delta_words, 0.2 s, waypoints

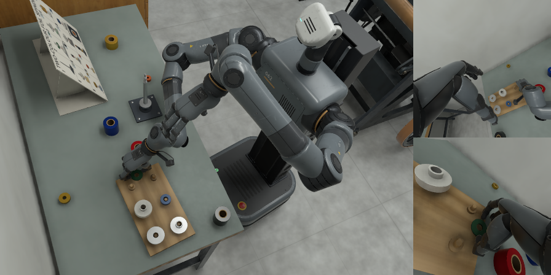R -86 1263 558, 1 100 -1, -92 0 -39, 25, tips 17 17 111, 26 75 110, 6 44 72, -13 40 64. L 58 822 521, 0 100 0, 83 0 56, 96, tips 17 13 122, 29 -106 123, 6 -107 125, -18 -107 121. Base. Camera 2058, 12 86 50, 99 -14 0

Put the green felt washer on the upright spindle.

R down 1 open 7t500495498i500505501m500500502r500500502 L right 0 B500500500
